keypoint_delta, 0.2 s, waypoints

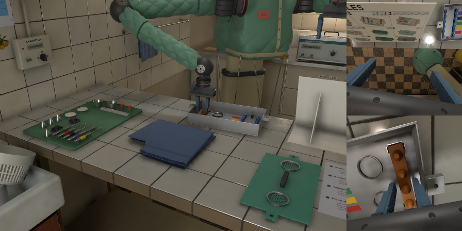R 137 549 1337, 0 100 0, -91 0 42, 33. L 627 192 1199, 0 100 0, -74 0 67, 110. Base. Camera 589, 0 40 92, 100 0 0

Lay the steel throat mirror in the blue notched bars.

R496461498500499501500499501 L499500501501500498502499500 B500500500
